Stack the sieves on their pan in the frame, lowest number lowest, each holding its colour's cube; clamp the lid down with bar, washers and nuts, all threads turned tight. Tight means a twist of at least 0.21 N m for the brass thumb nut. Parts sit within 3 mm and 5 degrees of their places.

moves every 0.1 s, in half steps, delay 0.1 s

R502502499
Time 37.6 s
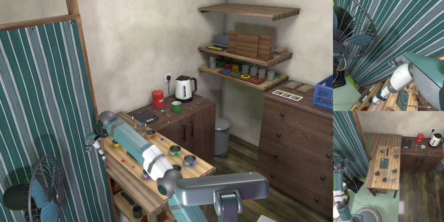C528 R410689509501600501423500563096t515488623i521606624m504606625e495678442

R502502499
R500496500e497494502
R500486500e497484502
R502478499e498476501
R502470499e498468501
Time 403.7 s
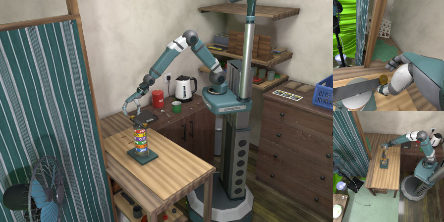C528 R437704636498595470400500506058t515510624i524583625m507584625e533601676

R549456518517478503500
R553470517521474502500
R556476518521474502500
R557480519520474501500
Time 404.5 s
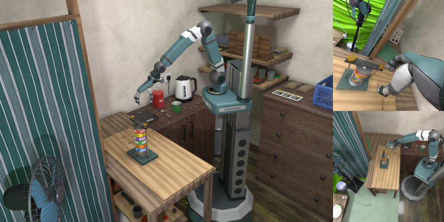C528 R459691644500600495403499474059t515509624i524584625m507584625e555590682

R526516509
R513516505
hold
R500500500
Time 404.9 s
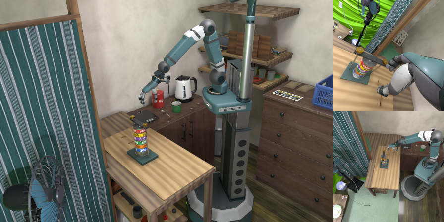C528 R464693647500600500406500467059t515509624i524584625m507584625e559589683

hold
hold
hold
hold
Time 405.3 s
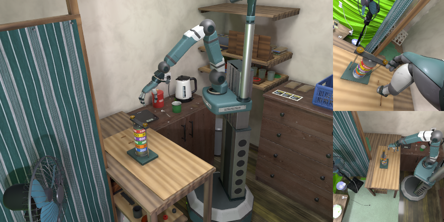C528 R464693647500600500406500467059t515509624i524584625m507584625e559589683

hold
hold
hold
hold
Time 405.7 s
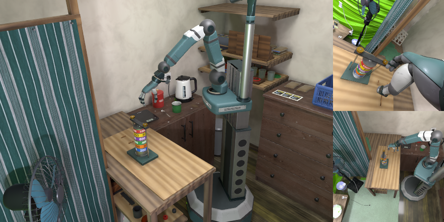C528 R464693647500600500406500467059t515509624i524584625m507584625e559589683

done
